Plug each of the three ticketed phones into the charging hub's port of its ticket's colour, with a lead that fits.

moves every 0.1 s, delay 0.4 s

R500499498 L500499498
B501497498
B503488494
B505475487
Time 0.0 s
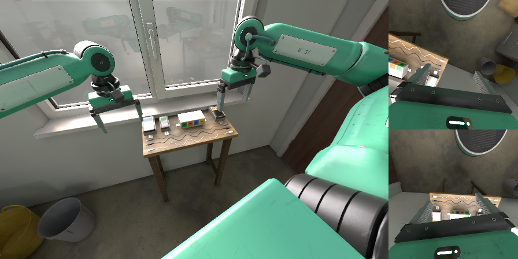C542 R534569360499600500414499449110e621533331 L436581344500600499414500448110e377539274 E469542

B508463481
L504500502 B510453475
B512444471
B513439468
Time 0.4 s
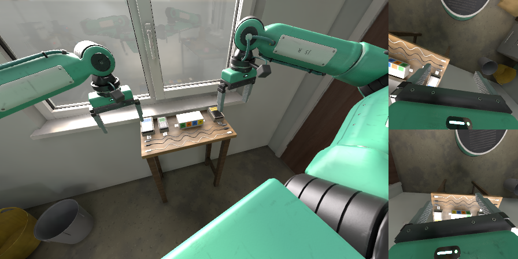C542 R535569360499600500414500449110e622534332 L437581344500600499414500448110e378539275 E469542

R501499499 B513436467
B513436467
B513437467
B512443469
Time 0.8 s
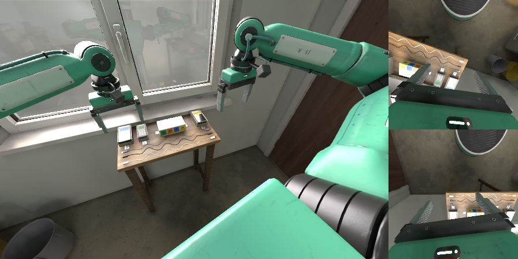C542 R535569360499600500414500449110e618533330 L437581344500600499414500448110e375539271 E469542

B510450474
B508459479
B506470484
B504483490
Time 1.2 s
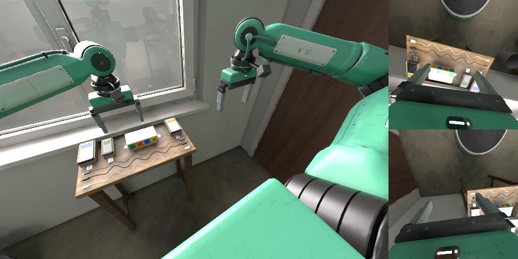C542 R534569360499600500414499449110e621534331 L436581344500600499414500448110e377539274 E469542

hold
hold
hold
hold
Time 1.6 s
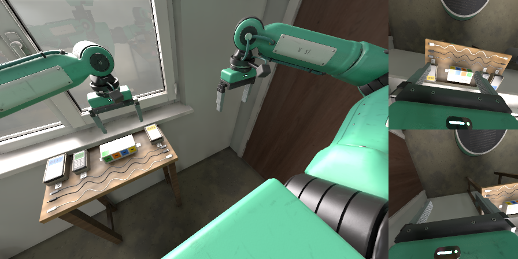C542 R534569359499600500414499449110e619533330 L436581343500600499414499448110e375539272 E469542

hold
hold
hold
hold
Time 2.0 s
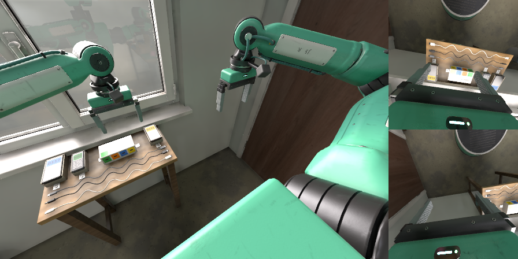C542 R534569360499600500414500449110e621533332 L436581344500600499414500448110e378539274 E469542

E505501
E526502
E558505
E591508
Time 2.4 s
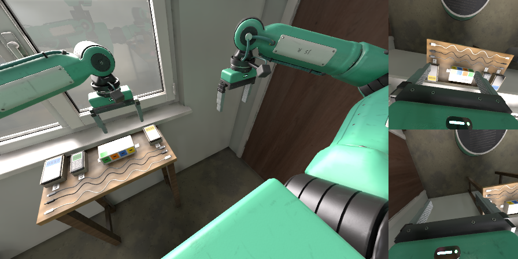C542 R534569360499600500414499449110e621533331 L436581344500600499414500448110e377539274 E469542

E611511
E614511
E598509
E566506
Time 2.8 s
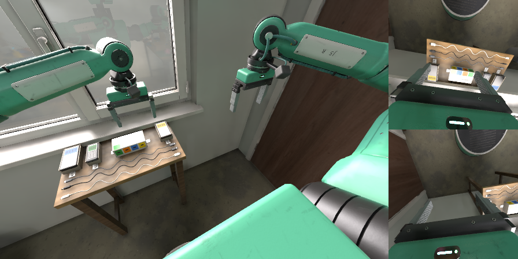C543 R551569354499600500408499461110e633533314 L452581352500600499408500461110e384539290 E477543

hold
hold
R499499499
hold
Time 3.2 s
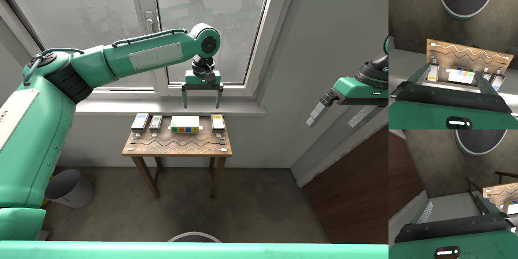C545 R601568319499600501400499506110e657532247 L510580360500600499400500505110e423538335 E503545

hold
hold
R494504502500503500500 L493502500500497500500
R488510507500508500500 L485506502500493500500
R477519515500515500500 L470513506500487500500
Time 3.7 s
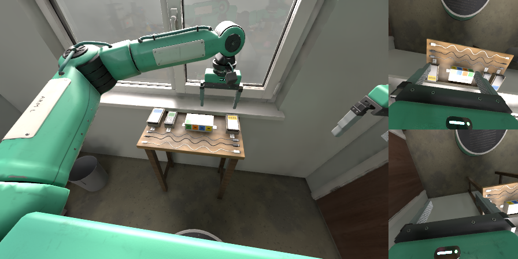C546 R607568311499600501401499514110e657532234 L521580359500600499401500513110e431538341 E507546

R467527522500522499500 L458518509500482500500
R459534527500527499500e487485545 L448522511500477499500
R456537529500529500500e482485551 L443524511500475499500
R456540529501530500500 L441526511500474500500
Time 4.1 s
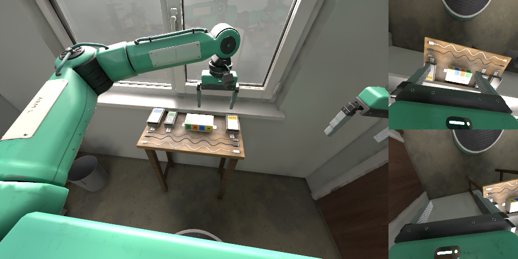C546 R604571313499600501402499522110e657531236 L517582360499600499400499506110e428539341 E507546

R456539530501530500500 L442525512501474500500e452511484
R456539530501530500500 L442526512500474500500e455511482
R456539530501531500500 L442525512500474500500e457512480
R455540531501531500500 L441526511500473500500
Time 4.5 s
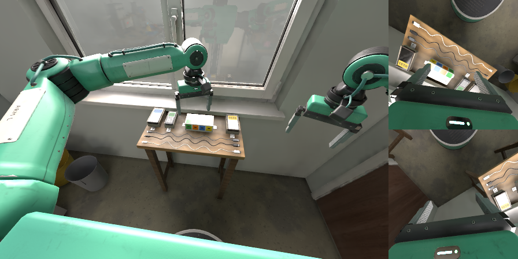C546 R588586325500600500418500558110e651524253 L495592364500600499404500472110e409544338 E507546

R456541530501531500460 L441525512500473500500
R460544528501531500460e464520551 L442526512500474500500
R466548524501531500460e469530545 L444527511501474500460
R475552517501527501460e474531536 L447533510501472501460
